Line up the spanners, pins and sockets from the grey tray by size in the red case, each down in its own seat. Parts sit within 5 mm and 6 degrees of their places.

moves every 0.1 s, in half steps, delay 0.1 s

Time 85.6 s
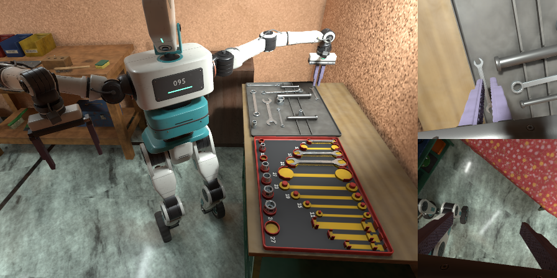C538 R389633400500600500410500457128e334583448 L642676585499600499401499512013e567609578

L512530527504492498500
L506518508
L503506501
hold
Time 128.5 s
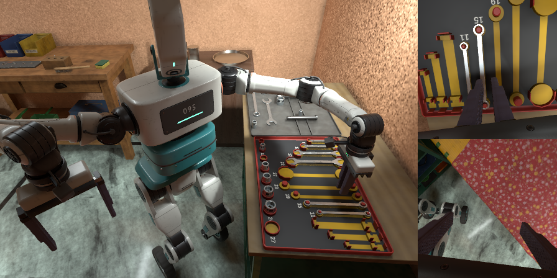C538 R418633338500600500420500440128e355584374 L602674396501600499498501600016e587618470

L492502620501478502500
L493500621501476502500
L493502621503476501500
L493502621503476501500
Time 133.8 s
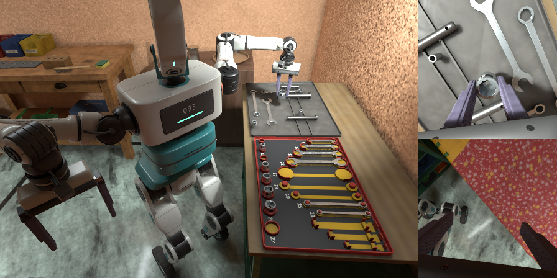C538 R418633338500600500420500440128e355583374 L589674555501600500408500540040e514603562

L481496379e519500498
L481500379
L481500379
L479500380
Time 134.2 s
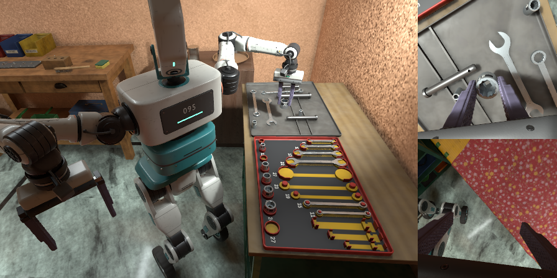C538 R418633338500600500420500440128e355583374 L585673529501600501408500540040e518602562

L478498381e566502486
L478498381498502501500e574506485
L476498382e587508474
L475500380e598510465
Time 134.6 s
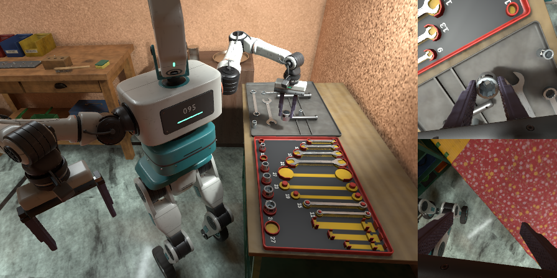C538 R418633338500600500420500440128e355583374 L581673503500600501409500541040e531602559

L473500381e604512454
L471498381e610520438
L472498383e612528422
L471498381
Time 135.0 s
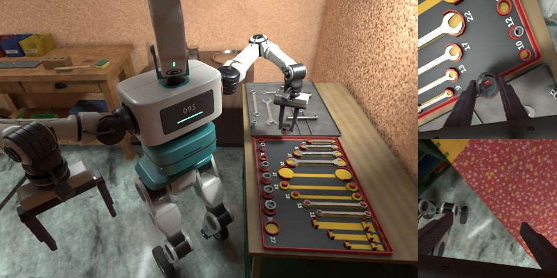C538 R418633338500600500420500440128e355584374 L575673477500600501409500541040e555605549

L468500383
L468498383
L466498384e577538367
L465498382
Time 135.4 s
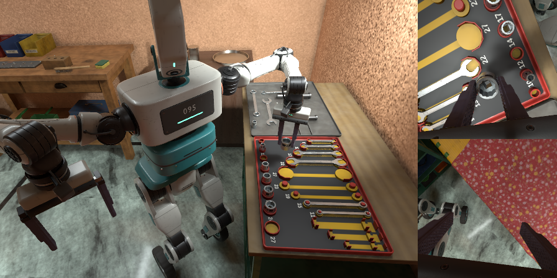C538 R418633338500600500420500440128e355584374 L569673451500600501409500541040e578614525

L465498382
L462500385
L460500386498502501500
L460498384
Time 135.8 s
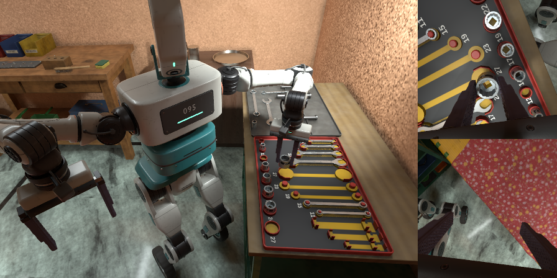C538 R418633338500600500420500440128e355583374 L562674426500600501409500541040e588620494

L458498385
L458498385e480484382
L458498385e471474390
L457500388e463482396
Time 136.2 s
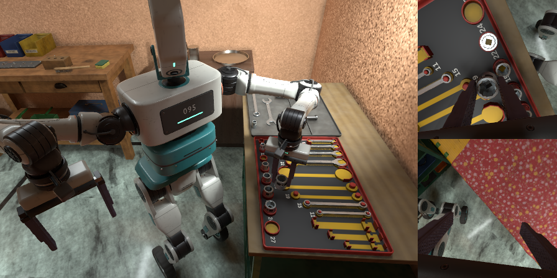C538 R418633338500600500420500440128e355584374 L553674401500600501409499541040e586621466

L456508391
L461522402
L467528416
L480536450497502499500
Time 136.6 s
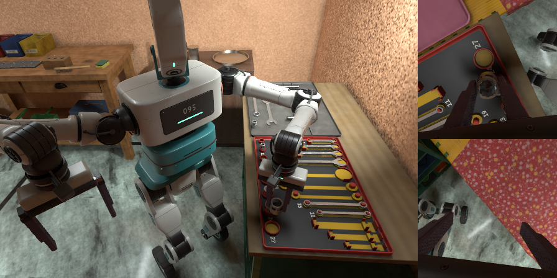C538 R418633338500600500420500440128e355584374 L545675380500600501409499541040e577619443

L493534479
L500520496
hold
hold
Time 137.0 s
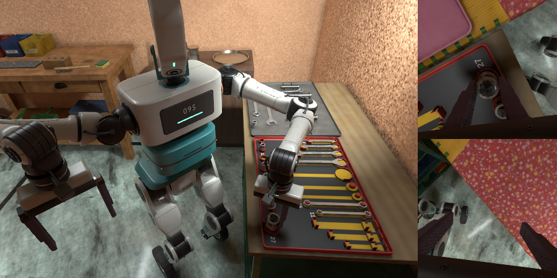C538 R418633338500600500420500440128e355584374 L541683370500600500409500542040e573622438

L500498500
L500500500
L500504500
L499510498
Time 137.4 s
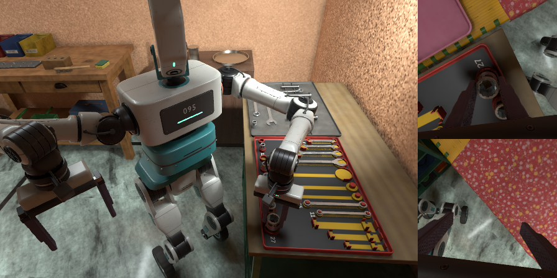C538 R418633338500600500420500440128e355584374 L541683370500600500409500542040e573622438

L499516498
L500518500
L501516502
L500512500
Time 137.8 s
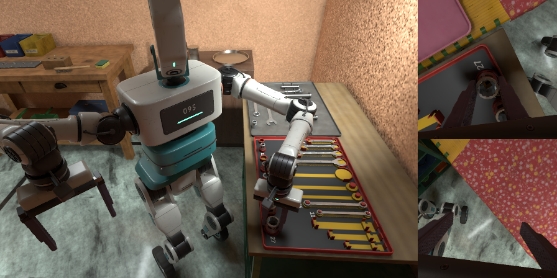C538 R418633338500600500420500440128e355584374 L541687370500600500409500542040e572624438

L500508500
L500504500500500500510
L500502500500500500507
hold
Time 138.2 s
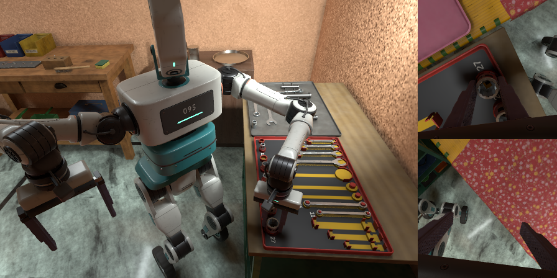C538 R418633338500600500420500440128e355584374 L541689370500600500409500542040e572625438

hold
L500498500
L500492500
L500484500
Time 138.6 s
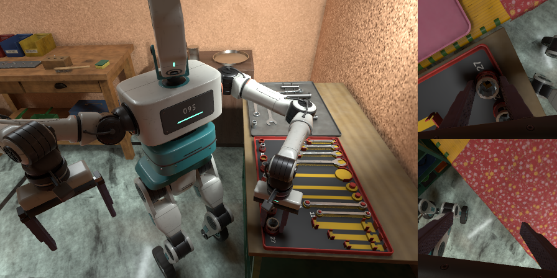C538 R418633338500600500420500440128e355584374 L541688370500600500409500542047e572625438

L500472500
L502460504
L506452519500496500500
L513450538500488500500
